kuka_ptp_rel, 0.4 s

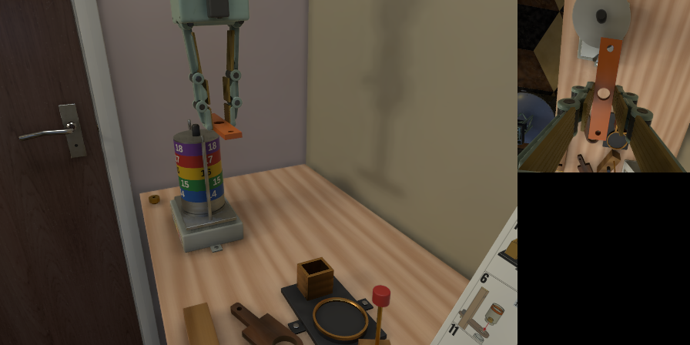R joints -50 40 92 -1 48 -42, 569 630 1107, 0 -1 -100, 100 4 0, 31. Torso joints 236. Camera 408 -43 1273, 31 87 -39, 94 -35 -3

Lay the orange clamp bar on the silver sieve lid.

PTP_REL {A1 -4.28, A2 4.00, A3 -8.88, A4 0.32, A5 4.95, A6 4.98}
GRIP(25.6)
